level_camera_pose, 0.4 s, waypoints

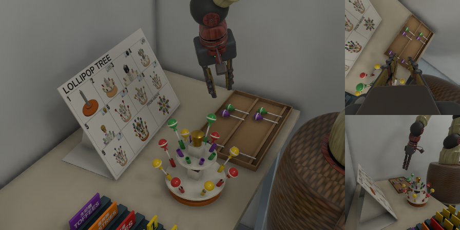R 129 547 882, 19 92 36, 97 -23 9, 32. Base. Camera 788, 0 59 81, 100 0 0
R532637470519592536597477509032 B500500500

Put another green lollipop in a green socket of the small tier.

R539646491531593521582463543032
